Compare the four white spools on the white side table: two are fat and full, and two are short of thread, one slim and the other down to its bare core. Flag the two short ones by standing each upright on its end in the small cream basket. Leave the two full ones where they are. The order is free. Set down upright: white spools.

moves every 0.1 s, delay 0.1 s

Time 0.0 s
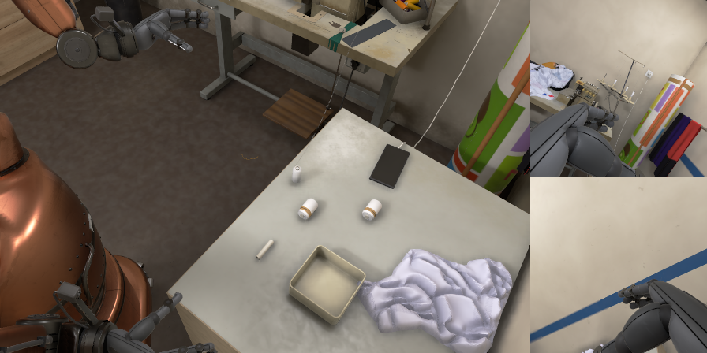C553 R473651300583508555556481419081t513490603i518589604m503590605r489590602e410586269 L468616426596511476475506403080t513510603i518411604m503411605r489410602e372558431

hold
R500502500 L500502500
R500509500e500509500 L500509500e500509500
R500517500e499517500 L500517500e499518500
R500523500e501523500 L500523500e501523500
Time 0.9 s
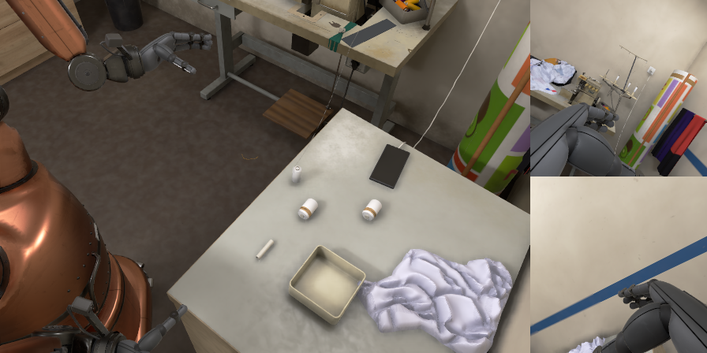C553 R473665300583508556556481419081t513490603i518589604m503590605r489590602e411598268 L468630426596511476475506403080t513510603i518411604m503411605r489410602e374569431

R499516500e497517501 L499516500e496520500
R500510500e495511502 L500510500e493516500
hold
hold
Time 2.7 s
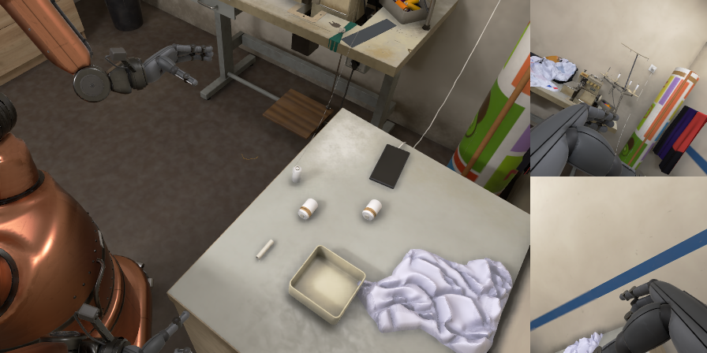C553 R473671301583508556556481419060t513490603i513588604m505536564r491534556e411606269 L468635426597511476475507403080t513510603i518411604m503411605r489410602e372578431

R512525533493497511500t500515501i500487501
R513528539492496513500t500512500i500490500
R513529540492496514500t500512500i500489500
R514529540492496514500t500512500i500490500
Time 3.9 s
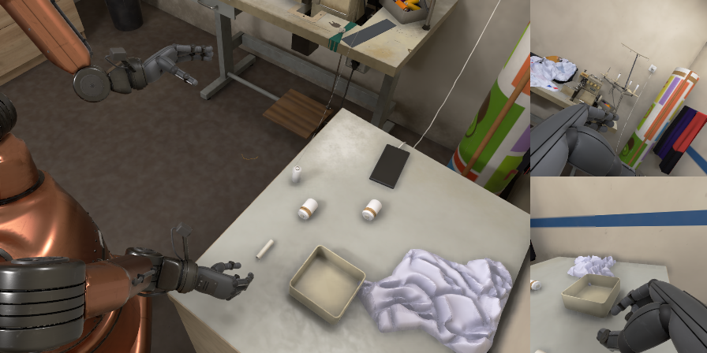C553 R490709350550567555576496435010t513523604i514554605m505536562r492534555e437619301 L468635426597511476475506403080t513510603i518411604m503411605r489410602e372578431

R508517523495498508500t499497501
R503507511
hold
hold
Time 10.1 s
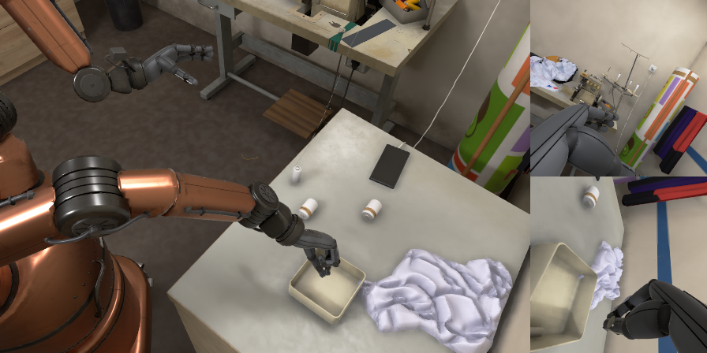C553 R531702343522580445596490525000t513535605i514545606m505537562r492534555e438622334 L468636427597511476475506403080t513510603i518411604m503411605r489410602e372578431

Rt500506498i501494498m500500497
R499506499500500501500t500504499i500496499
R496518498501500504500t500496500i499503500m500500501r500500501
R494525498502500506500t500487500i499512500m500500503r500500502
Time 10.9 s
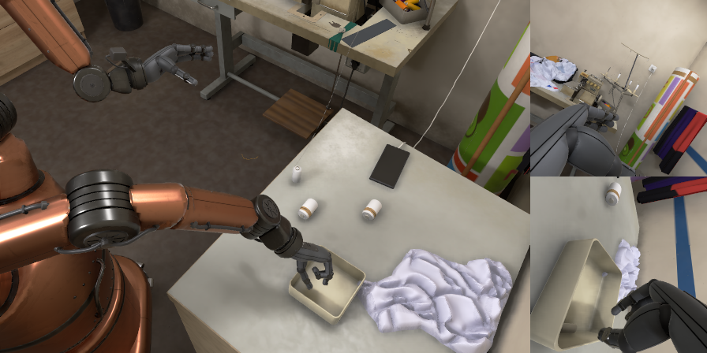C553 R528715342514584447597499524015t512521605i513558606m505537562r492534555e441629333 L468636427597511476475506403080t513510603i518411604m503411605r489410602e372578431

hold
hold
hold
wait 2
R500508500
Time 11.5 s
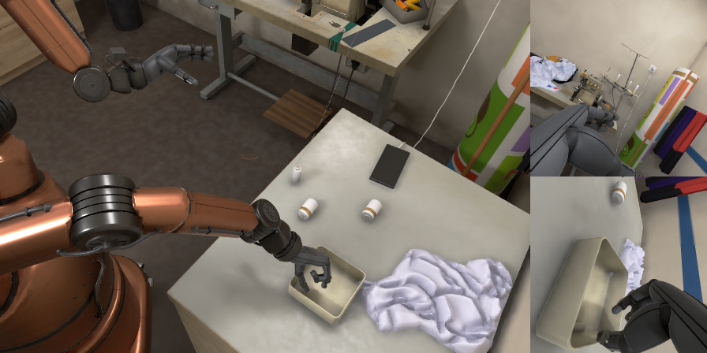C553 R527717341513584447597500524016t512520605i513559606m505537562r492534555e442630333 L468635427597511476475506403080t513510603i518411604m503411605r489410602e372578431

R500516500
R499518499t500501500
R499515499
R499512499
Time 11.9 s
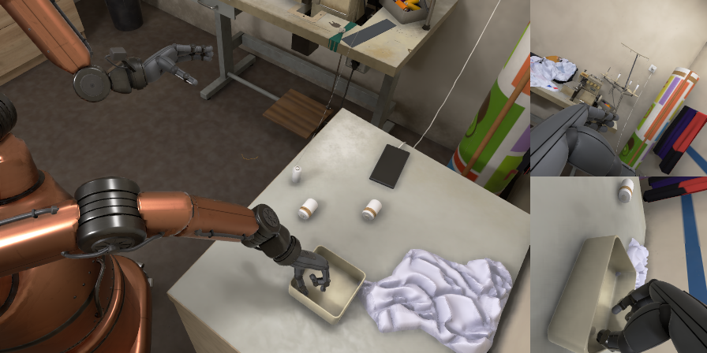C553 R527722341513584447597500523016t512520605i513559606m505537562r492534555e442634334 L468636427596511476475506403080t513510603i518411604m503411605r489410602e372578431

R500508500
R500505500
R500503500
R501501501
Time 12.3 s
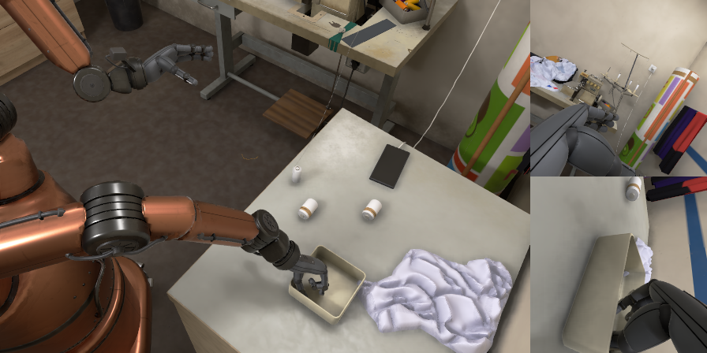C553 R527726341513584447597500524015t512520605i513559606m505537562r492534555e443637334 L468635427597511476475506403080t513510603i518411604m503411605r489410602e372578431

R502501503t501500500
R504501505t502500500
R505501507
R506500509
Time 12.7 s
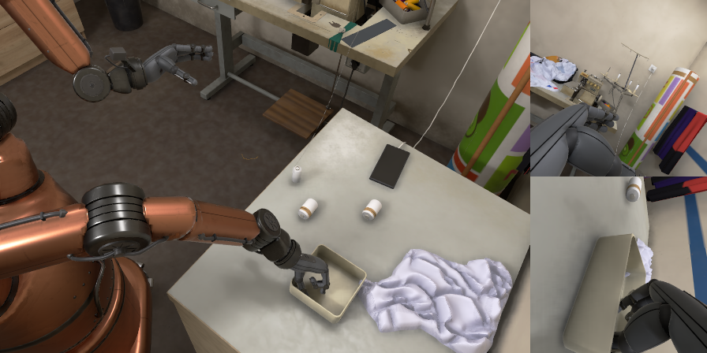C553 R528726342513584447597500523016t511520605i513559606m505537562r492534555e443638335 L468635427597511476475506403080t513510603i518411604m503411605r489410602e372578431

R507500510t504501500
R508501510
R508501509
R506501508t504502500
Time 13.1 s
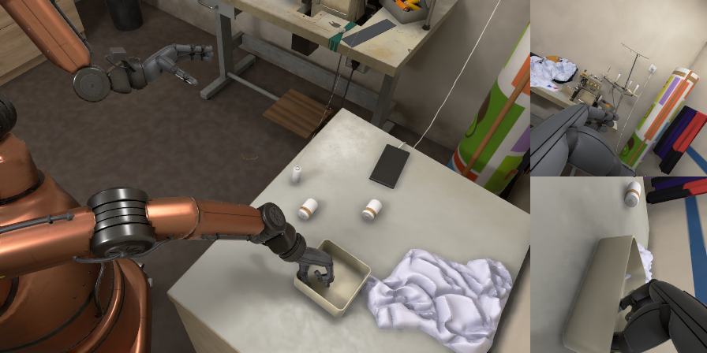C553 R531726347513584447597500523016t512519605i513559606m505537562r492534555e444645336 L468635427597511476475506403080t513510603i518411604m503411605r489410602e372578431

R505501507t504502499
R503501505t504503499
R502500503
R501496501
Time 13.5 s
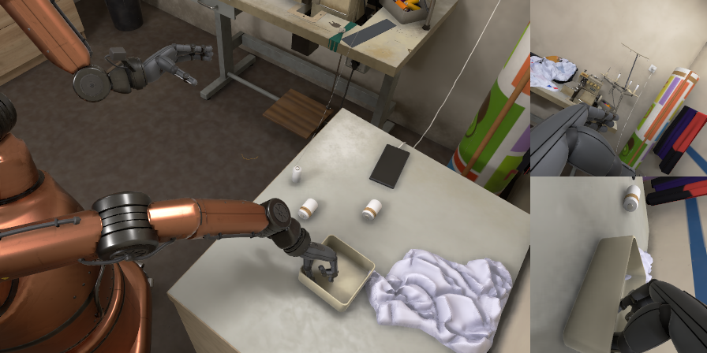C553 R533726349513584447597500523016t512520604i513559606m505537562r492534555e444647337 L468635427597511476475506403080t513510603i518411604m503411605r489410602e372578431

R500492500
R498486498
R497481496t498499501
R496480495
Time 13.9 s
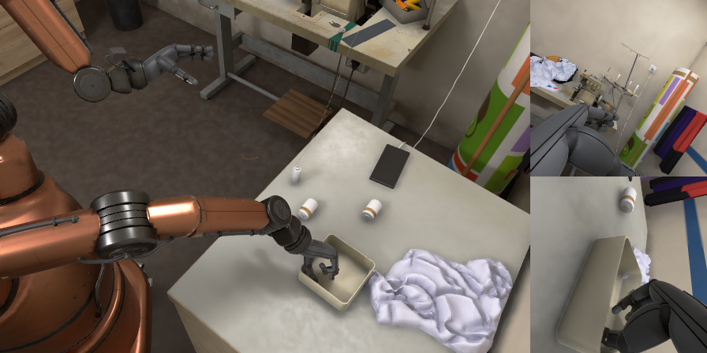C553 R533722349513584447597500524014t515522604i513559606m505537562r492534555e443642336 L468635427597511476475506403080t513510603i518411604m503411605r489410602e372578431

R497483496
R498490497
hold
hold
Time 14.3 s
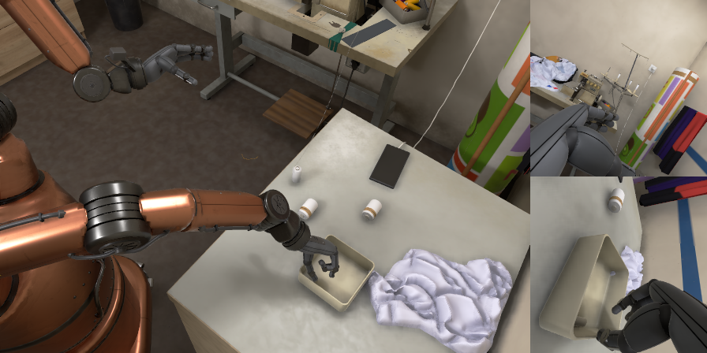C553 R532717347513584447597500524015t513520605i513559606m505537562r492534555e443637335 L468635427597511476475506403080t513510603i518411604m503411605r489410602e372578431

hold
R508502503
R517506505
R519512504
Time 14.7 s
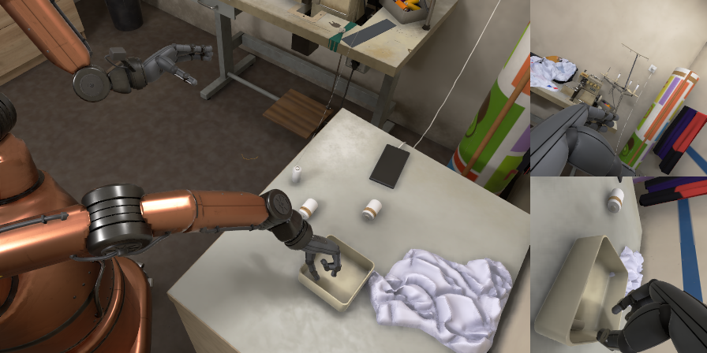C553 R534717348513584447597500524015t513520605i513559606m505537562r492534555e443639335 L468635427597511476475506403080t513510603i518411604m503411605r489410602e372578431

R516515502
R509512498
R502507495
R493502487
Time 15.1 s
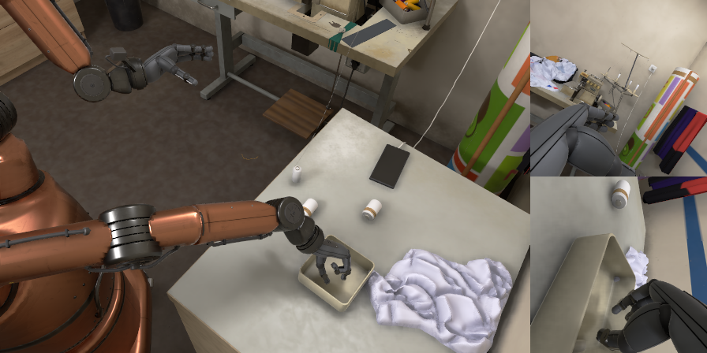C553 R540723348513584447597500523015t513520605i513559606m505537562r492534555e444655337 L468636427596511476475506403080t513510603i518411604m503411605r489410602e372578431

R485501479
R483500478
R485500482e498473495
R489499488
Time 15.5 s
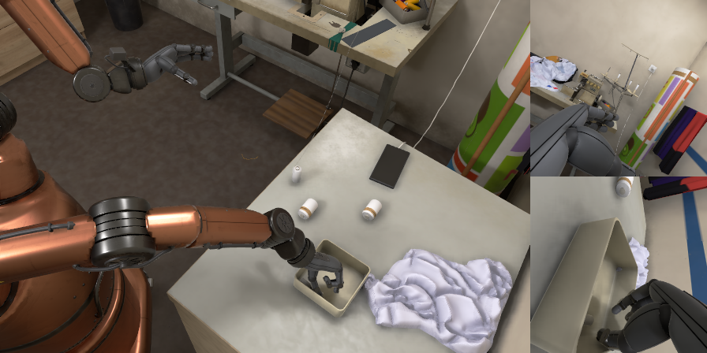C553 R533723339513584447597499524015t513521605i513559606m505537562r492534555e444640332 L468635426597511476475507403080t513510603i518411604m503411605r489410602e372578431

R492499492
R496499496
R499497500
R499492506
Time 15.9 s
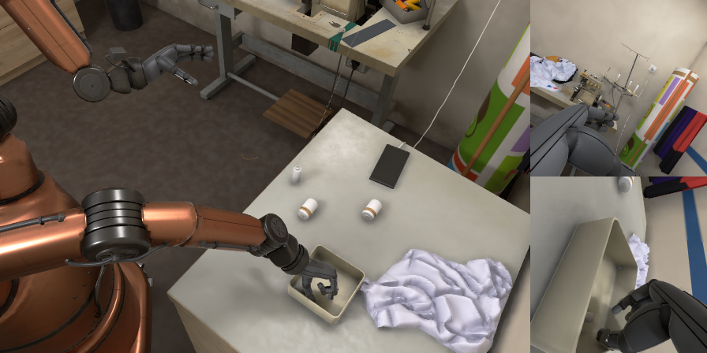C553 R531723337513584447597500524015t513521605i513559606m505537562r492534555e443637332 L468635426597511476475507403080t513510603i518411604m503411605r489410602e372578431

R498485511
R497483512
R497484509
R498490505
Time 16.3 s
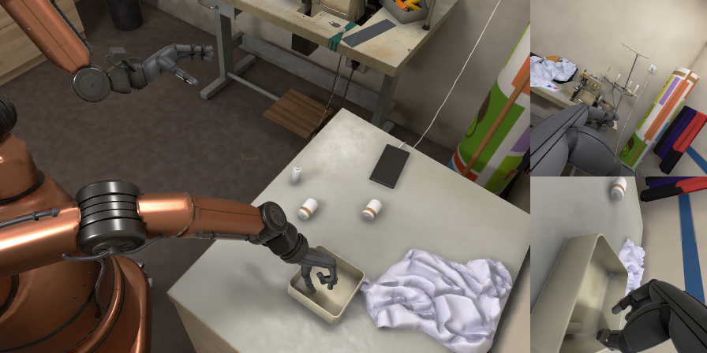C553 R530716342513584447597500524015t513521605i513559606m505537562r492534555e442633333 L468635427597511476475506403080t513510603i518411604m503411605r489410602e372578431

hold
R500499501
hold
hold
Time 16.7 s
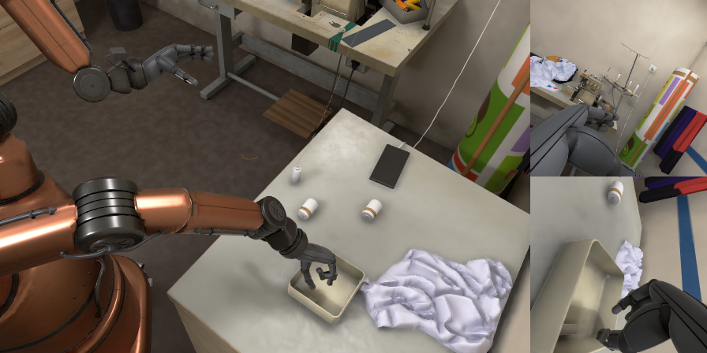C553 R530716342513584447597500524015t513521605i513559606m505537562r492534555e442632333 L468635427597511476475506403080t513510603i518411604m503411605r489410602e372578431

R496507498
R491516496
R491521496
R494520498
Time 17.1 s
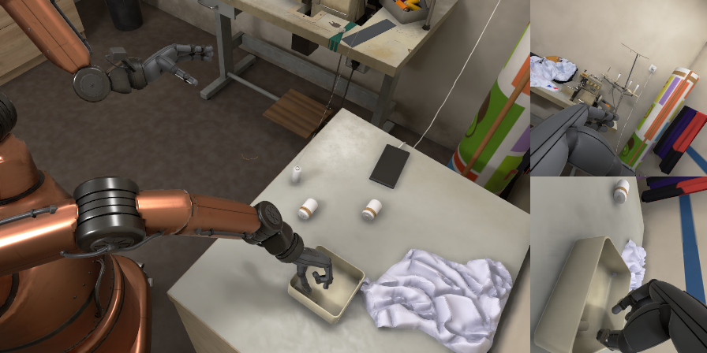C553 R528721341513584447597500524015t513521605i513559606m505537562r492534555e442633334 L468635427597511476475506403080t513510603i518411604m503411605r489410602e372578431

R497517499
R499511499
R499506499
R500502500
